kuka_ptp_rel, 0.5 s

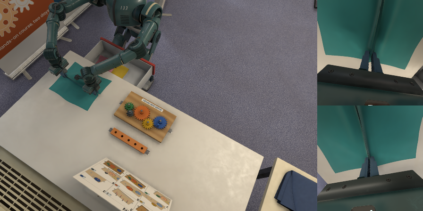R joints 94 11 -103 50 -79 83 -53, 604 -96 814, 0 1 -100, 100 2 0, 3. L joints 101 19 -116 60 -69 77 -52, 593 151 814, 0 -1 -100, -100 -3 0, 9. Torso joints 259. Base. Camera 947 762 1955, -39 -18 -90, -53 85 6

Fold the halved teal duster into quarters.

R: PTP_REL {A1 2.30, A2 0.08, A3 0.91, A4 -0.13, A5 0.84, A6 2.51, A7 -0.18}
R: GRIP(5.2)
L: PTP_REL {A1 3.34, A2 0.12, A3 -1.04, A4 0.33, A5 2.68, A6 1.31, A7 -1.12}
L: GRIP(6.1)
